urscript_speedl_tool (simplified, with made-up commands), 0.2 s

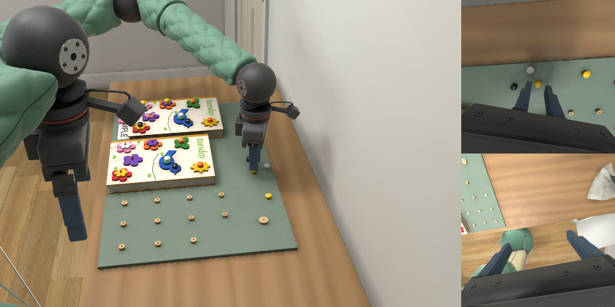R -201 433 536, 0 100 0, 18 0 -98, 110. L 47 733 1045, 0 100 0, -17 0 -99, 26. Camera 775, -1 56 83, 100 1 0

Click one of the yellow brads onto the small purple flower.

right: speedl(in_tool([0.001, 0.001, 0.000, 0.00, 0.00, 0.00]), a=5)
right: rq_move(0)
left: speedl(in_tool([0.003, -0.003, 0.032, 0.00, 0.00, 0.00]), a=5)
left: rq_move(194)
